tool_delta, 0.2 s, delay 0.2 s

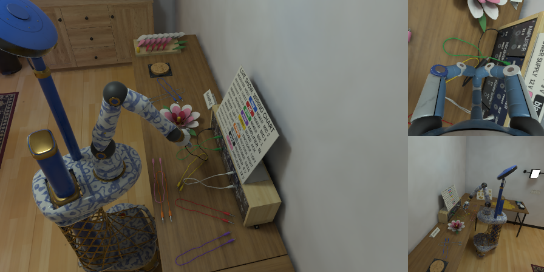R -29 1231 1089, 23 80 56, 95 -30 3, 1, tips 0 -9 133, 6 3 130, -7 6 134. Base. Camera 1430, 4 74 67, 100 -5 0

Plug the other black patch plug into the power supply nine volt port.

R481524501480490527499t500509494i493496495m511491490 B500500500
